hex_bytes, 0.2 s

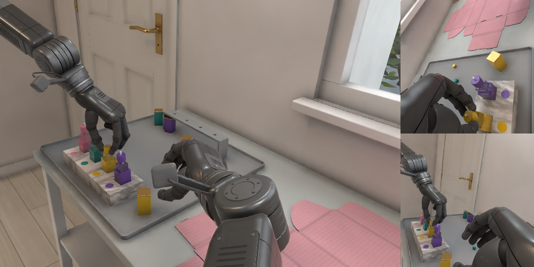R -39 313 460, -54 70 47, 10 -50 86, 36, tips 15 21 124, 21 72 125, 4 72 125, -12 73 122, -28 75 109. L -195 376 670, -1 100 0, -99 -1 14, 12, tips 15 -33 124, 23 -60 125, 6 -60 125, -10 -43 57, -22 -42 51. Base. Camera 472, 2 44 90, 100 -5 0

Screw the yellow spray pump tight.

8008008008008008009E58008008008008008008008008008008008008008008008007F17F67FF7F5AC5FFF8007D67F17FF80F7FD8008217F3800800800800800800800800800
